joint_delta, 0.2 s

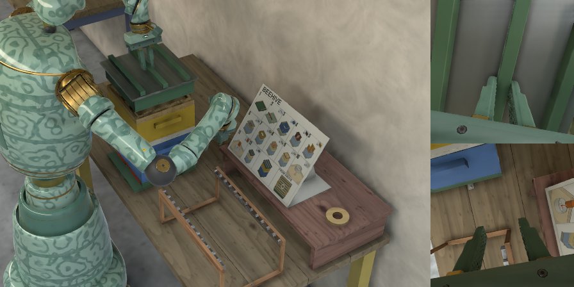R joints 40 55 -22 102 123 -122 -21, 468 -335 224, 0 35 -94, 100 0 0, 45. L joints 120 8 -86 103 138 -96 35, 374 -76 418, 0 -21 -98, -100 0 0, 17. Torso joints 272. Base. Camera -428 -1832 1664, 40 66 -64, 86 -52 0

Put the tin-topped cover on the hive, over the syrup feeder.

L496505501509490506501484 B500500500
